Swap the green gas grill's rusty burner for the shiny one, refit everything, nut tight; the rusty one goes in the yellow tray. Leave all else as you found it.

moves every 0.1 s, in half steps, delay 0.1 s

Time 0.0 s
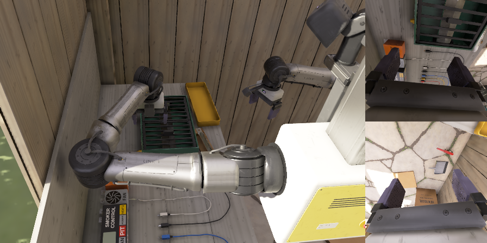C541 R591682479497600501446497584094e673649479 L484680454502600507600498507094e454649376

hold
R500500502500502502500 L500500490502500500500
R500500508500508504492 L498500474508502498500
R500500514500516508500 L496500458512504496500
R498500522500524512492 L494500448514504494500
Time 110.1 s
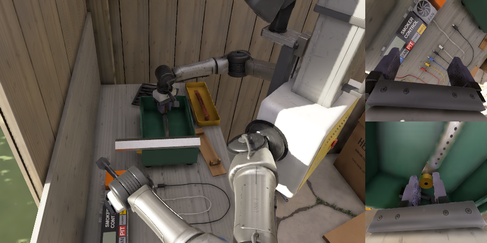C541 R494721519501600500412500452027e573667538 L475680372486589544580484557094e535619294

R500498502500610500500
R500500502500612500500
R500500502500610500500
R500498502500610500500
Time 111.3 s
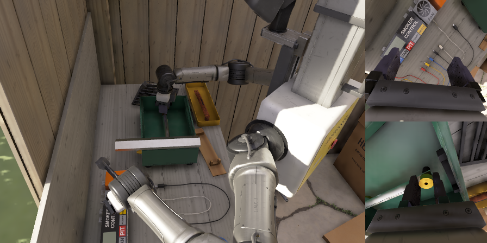C541 R494721519499600500541501591027e575677535 L474680372486589544580484557094e535619294

R502498500500610500500
R502498500500610500500
R502498500500610498500
R502498500500610498500
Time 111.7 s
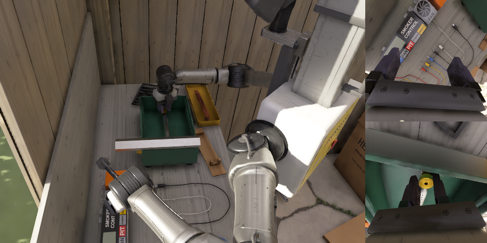C541 R494721519499600500595501532027e575681533 L474680372486589544580484557094e535619294

R500498500500610500500e498524484
R500498500500610500500
R500498500500610500500
R500498500500610500500
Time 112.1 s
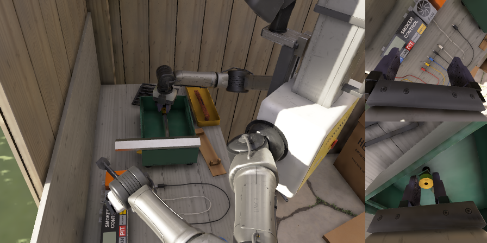C541 R494721519500600501588501452027e575686530 L475680372486589544580484557094e535619294

R500498500500602500500
R500498500500564500500
R500498500500524500500
hold
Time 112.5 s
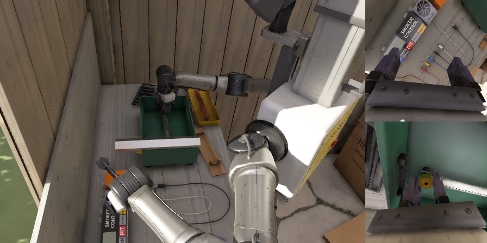C541 R495721519500600501554501416027e575688528 L475680372486589544580484557094e535619294

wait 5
R500496500
hold
hold
R500496500500500500510
R500496500500500500507
hold
hold
hold
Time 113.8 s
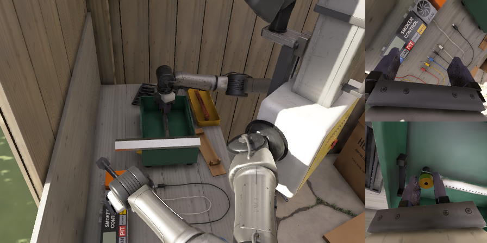C541 R494721519500600501554501416036e574688528 L475680372486589544580484557094e535619294

hold
R500502500500476500500
R500502500500432500500
R500500500500402500500
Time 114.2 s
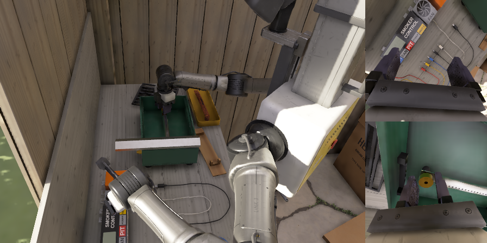C541 R494721519500600501565501424034e575687529 L475680372486589544580484557094e535619294

R500498502500394500500
R500500500500394500500
R500500500500394500500e502486510
R500500500500392500500
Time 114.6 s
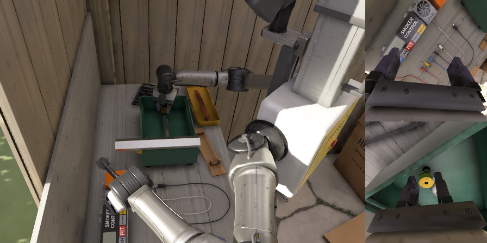C541 R494721519499600501600501493034e575683532 L475680372486589544580484557094e535619294

R500500500500392500500
R500498500500394500500
R500500500500394498500
R500500500500392498500
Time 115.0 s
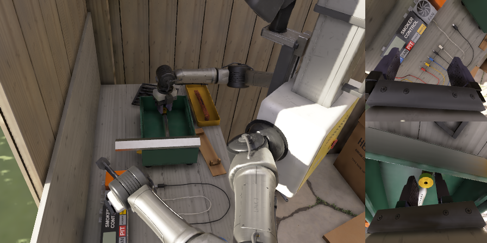C541 R494721519499600500574500568034e575678534 L475680372486589544580484557094e535619294

R500500500498392500500
R500498500498392500500
R500500500500394500500
R500498500500394500500
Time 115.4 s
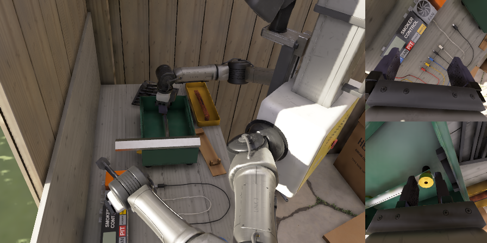C541 R495721519500600499502501600034e575674536 L475680372486589544580484557094e535619294

R500500500500392500500
R500500500500392500500
R500500500500394500500
R500500500498394500500e500494502
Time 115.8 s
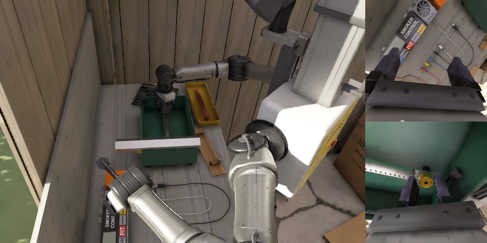C541 R495721519500600500429500571034e574670537 L475680372486589544580484557094e535619294

R500498500498392500500
R500500500500392500500
R500500500500392500500
R500500500500394500500
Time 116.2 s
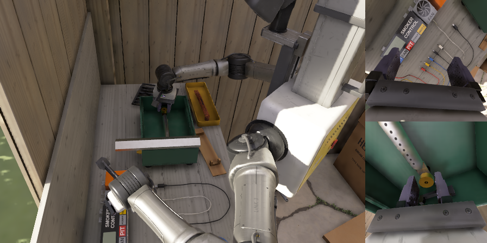C541 R494721519500600499400500498034e574668538 L475680372486589544580484557094e535619294

R500500500500394500500
R500500500500392500500
R500500500500392500500
R500500500500392500500
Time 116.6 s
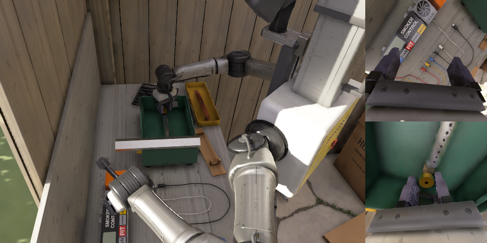C541 R495721519501600500432500426034e573665538 L475680372486589544580484557094e535619294

R500500500500392500500
R500500500500418500500
R500500500500460500500
hold
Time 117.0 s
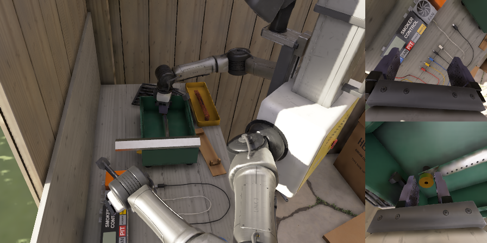C541 R495721519500600500493500400034e573664538 L475680372486589544580484557094e535619294

hold
R500500500500500500466
hold
hold
hold
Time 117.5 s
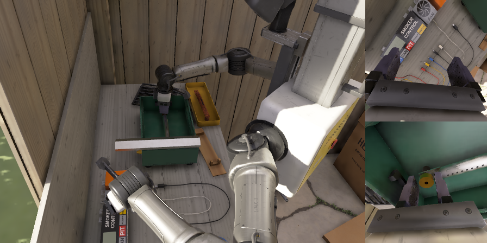C541 R495721519500600500495500400034e573664538 L475680372486589544580484557094e535619294

hold
hold
hold
hold
R500500500500526500500
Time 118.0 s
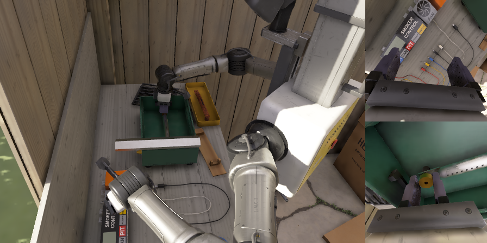C541 R495721519500600500495500400026e573664538 L475680372486589544580484557094e535619294

R500500500500570500500
R500500500500600500500
R500500500500608500500e504516498
R500500500500610500500
